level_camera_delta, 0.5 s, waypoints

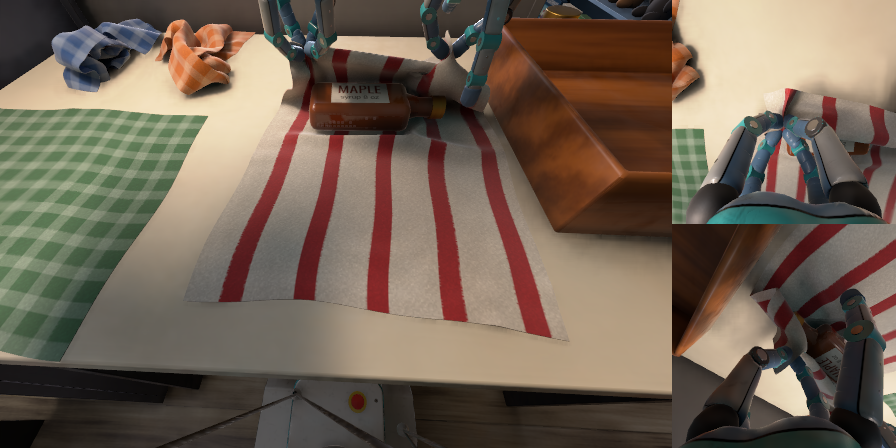R 135 126 327, 1 99 17, -100 0 5, 0, tips 0 3 120, 75 0 122, 0 16 121, -84 0 118. L -35 133 353, 1 94 34, 73 -24 64, 5, tips 0 7 124, 8 0 123, 0 -11 123, -7 0 118. Base. Head 3 54. Camera 212, 0 81 58, 100 0 0

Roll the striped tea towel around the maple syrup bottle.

R498516474502500499500t500516487i500500499m500472481r499500500 L500510475512500500495t500476482i469500475m500529478r518500487 B500500500
